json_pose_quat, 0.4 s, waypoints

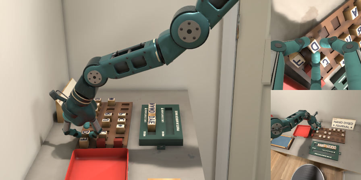R 497 -324 42, -20 -46 -86, -97 -6 25, 24, tips 0 -22 152, 15 9 151, -18 10 152. Camera 713 736 601, -31 -87 -37, -94 35 -3
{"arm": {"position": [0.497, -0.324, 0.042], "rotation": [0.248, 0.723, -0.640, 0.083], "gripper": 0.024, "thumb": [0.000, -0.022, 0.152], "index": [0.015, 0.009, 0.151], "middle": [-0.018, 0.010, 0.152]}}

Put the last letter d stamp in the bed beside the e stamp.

{"arm": {"position": [0.495, -0.324, 0.061], "gripper": 0.005, "thumb": [0.000, -0.016, 0.150], "index": [0.012, 0.007, 0.149], "middle": [-0.012, 0.007, 0.149]}}
